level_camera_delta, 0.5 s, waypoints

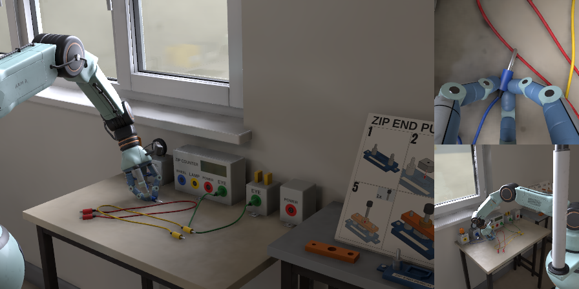R -220 640 1537, 33 89 -32, -80 8 -59, 7, tips 0 -17 147, 8 5 146, -6 6 143. Base. Camera 653, -1 30 95, 100 3 0

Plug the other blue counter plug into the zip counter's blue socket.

R499486496498500502527t500534476i464479463m530480468 B500500500
